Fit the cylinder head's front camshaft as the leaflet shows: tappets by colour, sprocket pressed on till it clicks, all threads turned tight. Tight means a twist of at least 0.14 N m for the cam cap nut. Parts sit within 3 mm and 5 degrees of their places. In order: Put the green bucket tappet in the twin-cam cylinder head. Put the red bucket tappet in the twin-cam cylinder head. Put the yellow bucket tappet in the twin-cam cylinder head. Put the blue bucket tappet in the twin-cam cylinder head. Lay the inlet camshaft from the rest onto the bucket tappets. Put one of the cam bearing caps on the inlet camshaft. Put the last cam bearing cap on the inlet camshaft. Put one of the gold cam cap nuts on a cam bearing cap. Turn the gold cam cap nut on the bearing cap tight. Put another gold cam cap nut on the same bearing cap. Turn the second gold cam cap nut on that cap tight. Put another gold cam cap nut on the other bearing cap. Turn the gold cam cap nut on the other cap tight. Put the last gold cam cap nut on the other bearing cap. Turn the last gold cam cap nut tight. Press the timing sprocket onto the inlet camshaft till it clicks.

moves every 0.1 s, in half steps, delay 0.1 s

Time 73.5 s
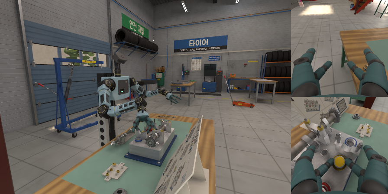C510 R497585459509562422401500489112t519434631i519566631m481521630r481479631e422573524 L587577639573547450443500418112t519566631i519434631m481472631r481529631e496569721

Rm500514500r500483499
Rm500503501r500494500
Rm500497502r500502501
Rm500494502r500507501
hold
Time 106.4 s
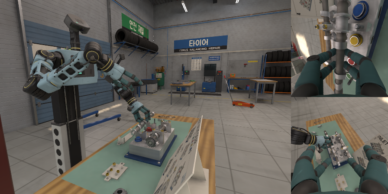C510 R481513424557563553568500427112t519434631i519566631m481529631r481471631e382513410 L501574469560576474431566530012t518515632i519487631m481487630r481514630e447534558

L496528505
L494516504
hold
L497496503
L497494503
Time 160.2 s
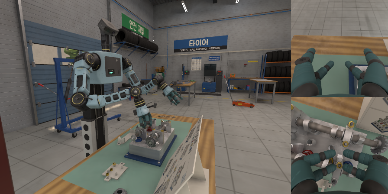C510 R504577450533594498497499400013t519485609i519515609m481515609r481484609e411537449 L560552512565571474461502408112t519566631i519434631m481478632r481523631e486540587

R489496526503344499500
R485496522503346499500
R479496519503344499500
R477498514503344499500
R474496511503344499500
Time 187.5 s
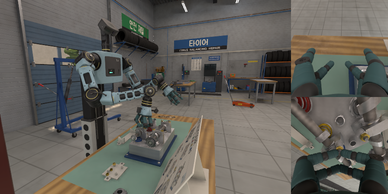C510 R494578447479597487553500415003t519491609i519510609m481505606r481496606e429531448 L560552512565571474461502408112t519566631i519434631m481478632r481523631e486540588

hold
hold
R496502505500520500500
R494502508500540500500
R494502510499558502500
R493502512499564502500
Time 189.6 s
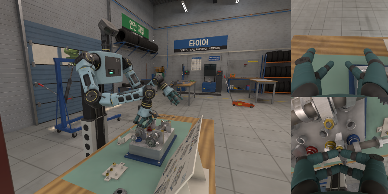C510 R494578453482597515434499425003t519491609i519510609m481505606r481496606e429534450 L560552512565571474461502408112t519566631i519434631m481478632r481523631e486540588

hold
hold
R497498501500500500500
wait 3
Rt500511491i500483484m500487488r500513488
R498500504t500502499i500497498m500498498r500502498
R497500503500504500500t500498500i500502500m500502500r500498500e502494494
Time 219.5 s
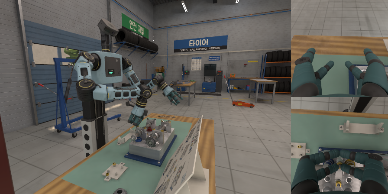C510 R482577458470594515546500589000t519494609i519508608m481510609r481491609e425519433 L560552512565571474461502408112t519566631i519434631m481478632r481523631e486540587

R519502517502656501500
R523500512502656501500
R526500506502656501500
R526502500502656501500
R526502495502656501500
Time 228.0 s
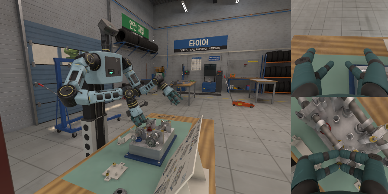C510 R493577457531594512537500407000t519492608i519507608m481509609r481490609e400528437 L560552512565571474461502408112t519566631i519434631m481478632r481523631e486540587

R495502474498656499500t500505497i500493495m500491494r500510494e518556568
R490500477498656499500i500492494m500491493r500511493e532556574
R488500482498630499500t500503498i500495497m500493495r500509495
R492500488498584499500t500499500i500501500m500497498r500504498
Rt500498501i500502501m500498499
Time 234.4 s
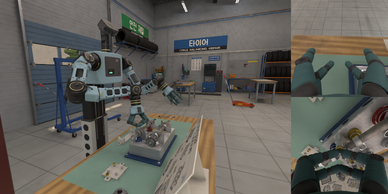C510 R489578450508597478594500534003t519491609i519510609m481504606r481496606e414522432 L560552512566571474461502408112t519566631i519434631m481478632r481523631e486540587

R477502503499642502500
R477502508500642500500
R478502511500636500500e520528536
R485502509497598501500e515516521
R491502505497556501500
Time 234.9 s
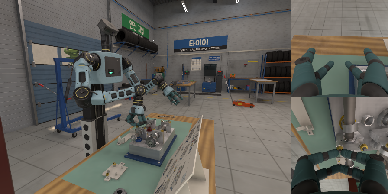C510 R484578451486597481581500442003t519491609i519510609m481504606r481496606e418530440 L560552512566571474461502408112t519566631i519434631m481478632r481523631e486540587

hold
hold
hold
hold
R497502503500520500500e507492494
R496502505500540500500e511486489
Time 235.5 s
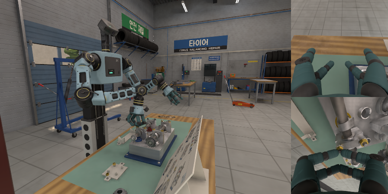C510 R483578451483597483571500430003t519491609i519510609m481504606r481496606e419531441 L560552512566571474461502408112t519566631i519434631m481478632r481523631e486540587

R494502508499558502500e513482484
R494502508499564502500e513480484
R494500510499566502500e511478483
R495500511500566500500e508478482
R495502511500566500500e508476480
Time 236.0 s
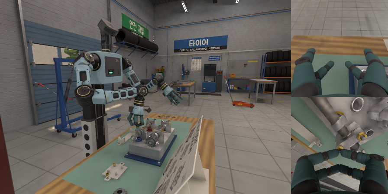C510 R482578453478597490543500410003t519491609i519510609m481504606r481496606e421527439 L560552512566571474461502408112t519566631i519434631m481478632r481523631e486540587

R497500512500566500500e506478481
R498500510500566500500e505486489
R498500510499566502500
R500500511499564502500
R500500511500564500500
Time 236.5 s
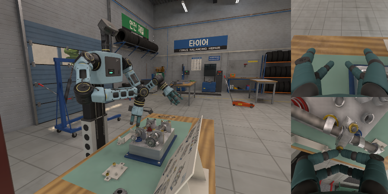C510 R482578455476597500499500400003t519491609i519510609m481504606r481496606e421524435 L560552512566571474461502408112t519566631i519434631m481478632r481523631e486540587

R502500512500566500500
R503500510500562500500
R501500507500546500500
hold
hold
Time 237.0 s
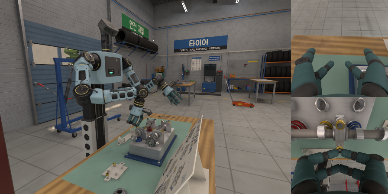C510 R482578457478597510457500410003t519491609i519510609m481504606r481496606e419526437 L560552512565571474461502408112t519566631i519434631m481478632r481523631e486540587

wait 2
Rt500514487i500480480m500485485r500516484
Rt500505496i500492494m500494495r500506495
Rt500499500i500501500m500501500r500499500
Rt500497500i500504500m500503500r500497500
Rt500494500i500506500m500505500r500495500
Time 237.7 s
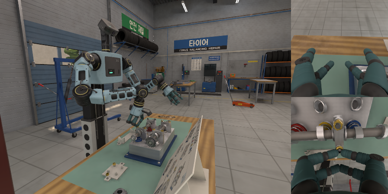C510 R482578458479597511454500411003t519491609i519510609m481506606r481495607e419527437 L560552512565571474461502408112t519566631i519434631m481478632r481523631e486540587

Rt500490500i500510500m500510501r500490501
Ri500506500m500509502
R498498504t500496500i500503500m500508502r500492502
hold
Rt500501500
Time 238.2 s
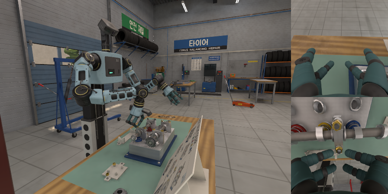C510 R482578457479597511453500412021t519481609i519518609m481515608r481485608e419527437 L560552512565571474461502408112t519566631i519434631m481478632r481523631e486540587

hold
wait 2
R497496501
hold
hold
R499498502
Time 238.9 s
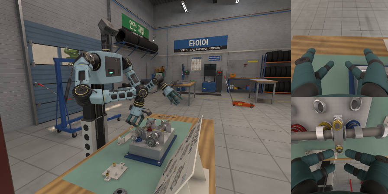C510 R482578457479597511453500412020t519482609i519518609m481518608r481482609e419527437 L560552512565571474461502408112t519566631i519434631m481478632r481523631e486540587

R499498502
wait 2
R497476497e502482484
R492456484497500497500e495468470
R476454447494498489500e461454454
R458470407489498480500e423446446
R444484373487498473500
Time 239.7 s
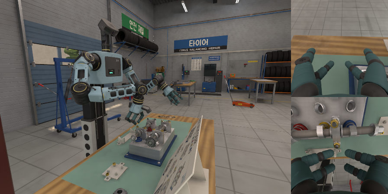C510 R482573455481598510454500411020t519482609i519518609m481518608r481482609e417523433 L560552512565571474461502408112t519566631i519434631m481478632r481523631e486540587

R438496358485498468500
R439520358482496465500
R446550369480496464500
R454584390478496463500
R460608408480496464500
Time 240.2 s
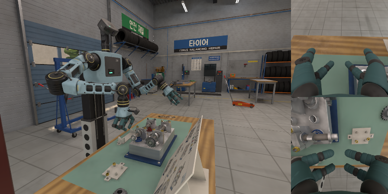C510 R471575427503600500455501411020t519482609i519518609m481518609r481482609e394508424 L560552512565571474461502408112t519566631i519434631m481478632r481523631e486540587

R466622425482496465500
R471624438483498467500
R477604456485498472500
R482580471489498480500
R488546487
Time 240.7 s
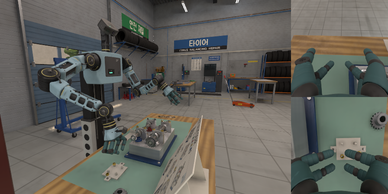C510 R465597411526596488458500409020t519482609i519518609m481518609r481482609e385506426 L560552512565571474461502408112t519566631i519434631m481478632r481523631e486540587

R493524497496500494500
hold
hold
hold
hold
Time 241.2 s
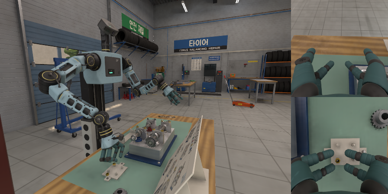C510 R464603408531594485458500409020t519482609i519518609m481518609r481482609e384508427 L560552512565571474461502408112t519566631i519434631m481478632r481523631e486540587

hold
hold
R500498504
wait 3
R500500500500512500500
R501504498500524500500
R502508496500542500500
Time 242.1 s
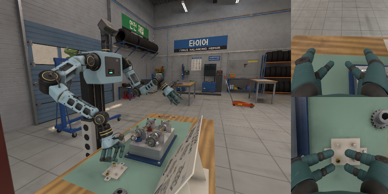C510 R464603409531594485457500410020t519482609i519518609m481518609r481482609e384509427 L560552512565571474461502408112t519566631i519434631m481478632r481523631e486540587

R502510496500552500500
R502512496500552500500
R501514498500546500500
R500518500498530499500
R499522502498518499500
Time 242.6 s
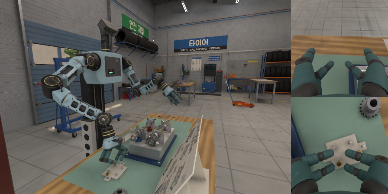C510 R464606407525594477431500428020t519482609i519518609m481518609r481482609e385515430 L560552512565571474461502408112t519566631i519434631m481478632r481523631e486540587

hold
R499508502
R498502504
hold
hold
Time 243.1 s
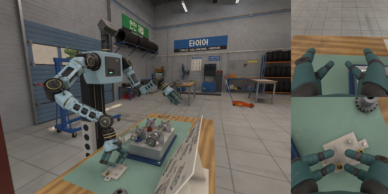C510 R464609407523594474425500433020t519482609i519518609m481518609r481482609e386518432 L560552512565571474461502408112t519566631i519434631m481478632r481523631e486540587

R499498502
hold
Rt500505500i500495500m500496501r500505500
hold
Rt500505500i500495500m500495500
Rt500505500i500495500m500495500r500505500
Rt500505500i500495500m500495500r500505500
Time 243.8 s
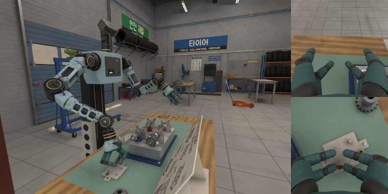C510 R464609407523594474425500433011t519486609i519514609m481514609r481487609e386518432 L560552512565571474461502408112t519566631i519434631m481478632r481523631e486540587

Rt500505500i500495500m500499500r500500501
Rt500505500i500495500m500501500r500499500
Rt500505500i500495500m500501499
Rt500500499i500499500m500498499r500502499
Rt500501498i500498497m500495497r500505497
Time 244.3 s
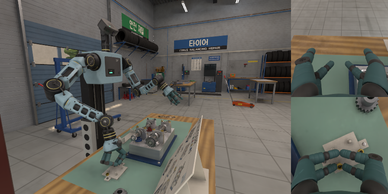C510 R464609407523594474426500433000t519493609i519508609m481513610r481487610e386518432 L560552512565571474461502408112t519566631i519434631m481478632r481523631e486540587

Rt500500498i500499498m500496498r500504498
Ri500498498m500496498r500504498
Ri500500499m500497499r500503499
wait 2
R499488502i500498499m500497498r500503498 L509498525
R499474502t500501499m500496497r500504497 L522498552
R499458502i500497499r500504498 L536500586
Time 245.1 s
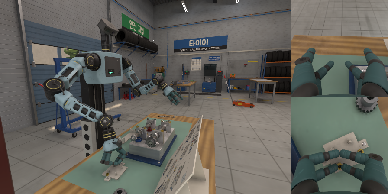C510 R464608407523594474426500433000t519493608i519507608m481511608r481490608e386518432 L561552513565571474461502408112t519566631i519434631m481478632r481523631e486540588

R501442507t500501500i500499500m500499500r500501500 L544500604
R514420523 L541500599e505496567
R529400544 L533498578
R546386567500498500500m500498499 L520498547
R557380582502490501500m500498499r500502499
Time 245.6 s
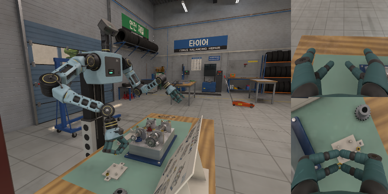C510 R467594411523594474426500433000t519493608i519507608m481510608r481490608e384512429 L569552531565571473461501408112t519566631i519434631m481478632r481523631e487540600

R567388595502462501500
R572402603502430501500 L498498504
R570424604500398500500
R565444600500378500500
R554462594500366500500
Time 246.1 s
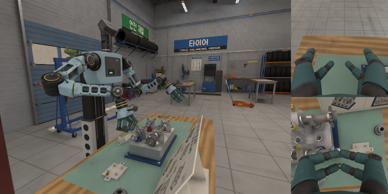C510 R481574430531594485457500410000t519494608i519507608m481510608r481490608e389511427 L569552532566571474461502408112t519566631i519434631m481478632r481523631e487540602

R546474588501362498500
R538482581501362498500
R532488576501362498500
R524492573503362499500
R519494569503362499500
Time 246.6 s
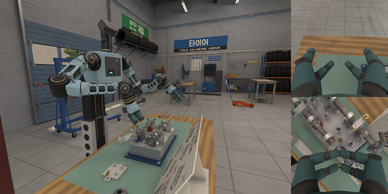C510 R489570448529594516549499413000t519494608i519507608m481510608r481490608e397513426 L569552532566571474461502408112t519566631i519434631m481478632r481523631e487540602

R514496562503362499500
R511496558501362498500
R508496553501364498500
R508496549500364500500
R508498544500364500500
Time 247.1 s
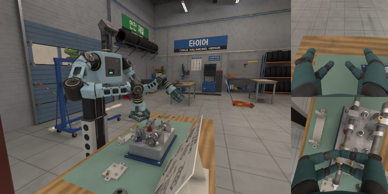C510 R492569460503594534600500491000t519494608i519507608m481510608r481490608e412517429 L569552532566571474461502408112t519566631i519434631m481478632r481523631e487540602

R507498540500364500500
R510498534500364500500
R511498531500364500500
R516498528500364500500e592474534
R520498525498364499500e587460529
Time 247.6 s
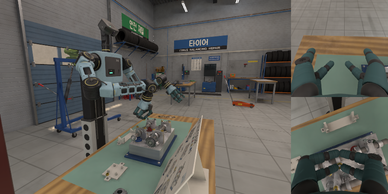C510 R493569467474594522564500577000t519494608i519507608m481510608r481490608e432517435 L569552532566571474461502408112t519566631i519434631m481478632r481523631e487540602

R523498523498364499500e581454529
R526498521498364499500e575448529
R530498521500364500500e567456532
R535498521500364500500e558462533
R540498523500364500500
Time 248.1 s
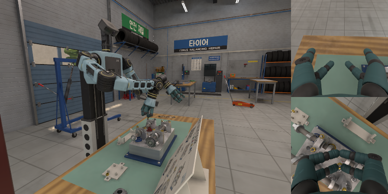C510 R499569471467594490473500596000t519494608i519507608m481510608r481490608e448509441 L569552533565571474461502408112t519566631i519434631m481478632r481523631e487540602

R544498525501364498500
R546498530501364498500
R549498533501366498500
R548498535500370500500
R546498534500380500500
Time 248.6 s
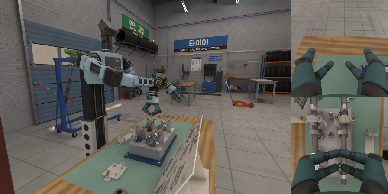C510 R509569476489594468406500533000t519494608i519507608m481510608r481490608e456504446 L569552533565571474461502408112t519566631i519434631m481478632r481523631e487540602

R537498530500402500500
R527498524501428498500
R514498514501458498500
hold
hold
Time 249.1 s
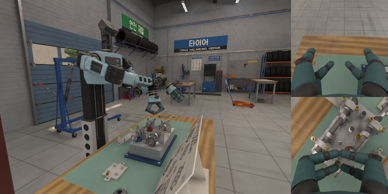C510 R516569481508594467403500476000t519494608i519507608m481510608r481490608e458501448 L570552533565571474461502408112t519566631i519434631m481478632r481523631e487540602

R497500501500498500500
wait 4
R496498498
R495498496 L496500498
hold
hold
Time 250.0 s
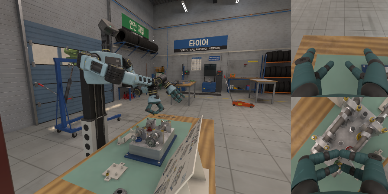C510 R516569481509594467403500474000t519494608i519507608m481510608r481490608e458500447 L570552533565571474461502408112t519566631i519434631m481478632r481523631e487540602

L496498498
hold
hold
R500510496499500497500
R499522491
R500528489
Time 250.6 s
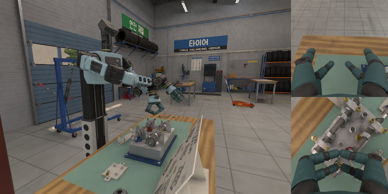C510 R516570481509594467403500474000t519494608i519507608m481510608r481490608e458500447 L569552532565571474461502408112t519566631i519434631m481478632r481523631e487540602

R499526493
R497516497498500499500
hold
hold
hold
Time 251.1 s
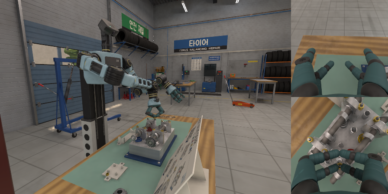C510 R517574479510593466403500474000t519494608i519507608m481510608r481490608e458502447 L569552532565571474461502408112t519566631i519434631m481478632r481523631e487540602

R498500499
R498504499
R498508499
R497510501
R497510501
R497508501
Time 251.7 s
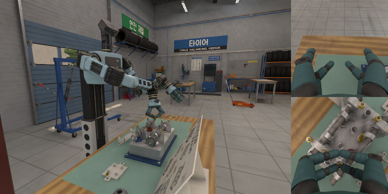C510 R517575479510593466403500474000t519494608i519507608m481510608r481490608e458503448 L569552532565571474461502408112t519566631i519434631m481478632r481523631e487540602

hold
hold
hold
R489500500500548500500
R481500499500596500500e515512532
R475500503500634500500
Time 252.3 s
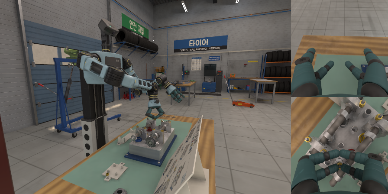C510 R516576479508593465402501478000t519494608i519507608m481510608r481490608e458504449 L569552532565571474461502408112t519566631i519434631m481478632r481523631e487540602

R474500506500646500500
R476500512500650500500
R478502517500652500500
R481502520500652500500
R486502523502650501500
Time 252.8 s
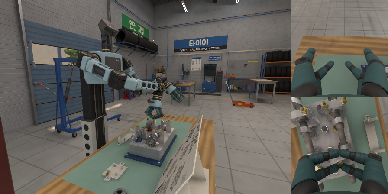C510 R511576481476594475429501570000t519494608i519507608m481511609r481491608e460508456 L569552532565571474461502408112t519566631i519434631m481478632r481523631e487540602

R492500525502650501500
R496500526502650501500e477524486
R503500525500652500500r500502499e471524477
R507500525500652500500
R513500521500652500500
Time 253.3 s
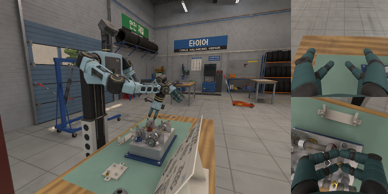C510 R510577487467594509527500596000t519494608i519507608m481510608r481490609e456514455 L569552532565571474461502408112t519566631i519434631m481478632r481523631e487540602

R517500518502652501500
R519500512502652501500
R522500509503652499500
R523500503503650499500
R525500497501650498500e441532480
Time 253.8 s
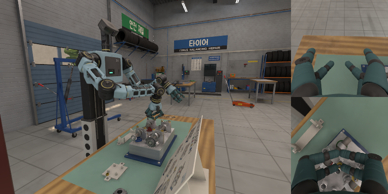C510 R514577491492594533598500521000t519494608i519507608m481510608r481490609e445522449 L569552532565571473461502408112t519566631i519434631m481478632r481523631e487540602

R523500492503652499500
R521500487501652498500
R518500482501652498500
R515500480501652498500
R510500476501652498500
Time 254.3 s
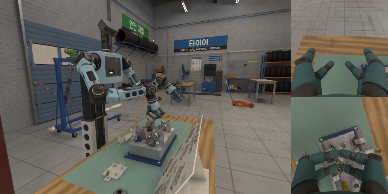C510 R519577489526594522566500425000t519494608i519507608m481510608r481490609e434529447 L569552532565571474461502408112t519566631i519434631m481478632r481523631e487540602

R504500474501652498500
R498500473501652498500e508532564
R493500475499644497500e518526568
R492500482498604499500
R493500491498558499500
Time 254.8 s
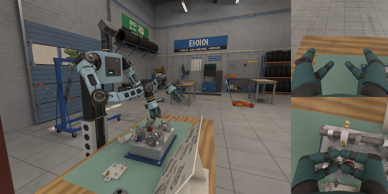C510 R520577483533594489466500406000t519494608i519507608m481509608r481490609e433536458 L569552532565571474461502408112t519566631i519434631m481478632r481523631e487540602

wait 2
R498500499
hold
Rt500500499m500499500r500502499
R498498499t500497500i500503500m500502500r500499500
R498496499t500493501i500507501m500505501r500496501
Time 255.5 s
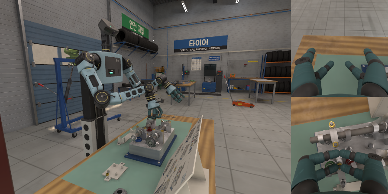C510 R520577482529594480443500418000t519493608i519507608m481510608r481490609e435537462 L569552532565571473461502408112t519566631i519434631m481478632r481523631e487540602

R498496499502500501500t500492501i500508501r500495501
R498496504502474501500m500504501
R502498512500428500500
R503498519500384500500e488478441
R502498522500358500500e491468432
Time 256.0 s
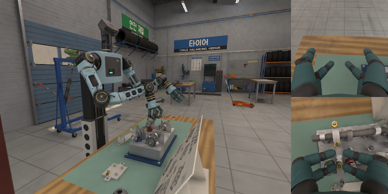C510 R520576482531594484454500411013t519485609i519515609m481514609r481485610e434537460 L569552532565571473461502408112t519566631i519434631m481478632r481523631e487540602

R496498524500348500500e499462435
R492498525500346500500e507460447
R486498523503344499500
R483496521503346499500
R478496517503344499500
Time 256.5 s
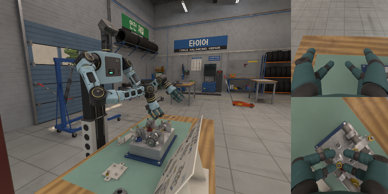C510 R520577488529594517553499415014t519485609i519515609m481515609r481485610e434530448 L569552532565571474461502408112t519566631i519434631m481478632r481523631e487540602

R476496512502346501500
R474498506502344501500
R473498502502344501500
R473498498502346501500
R473496491500346500500
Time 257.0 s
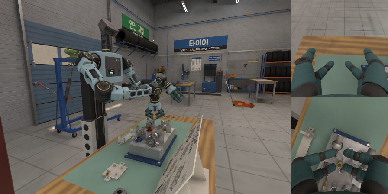C510 R514577491497594533600500509014t519485609i519515609m481515609r481485610e443522448 L569552532566571474461502408112t519566631i519434631m481478632r481523631e487540602

R476496486500346500500
R480498481500346500500
R486498477499346502500
R491498475497346501500e545462532
R497498475497346501500e536464523
